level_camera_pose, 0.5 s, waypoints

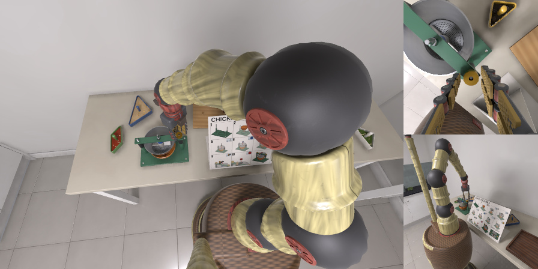R -102 687 361, 0 100 1, 60 -1 80, 39. Camera 873, 0 89 46, 100 0 0
R475672340500600501560499580039

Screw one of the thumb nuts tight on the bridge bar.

R475672340500600501513499599039
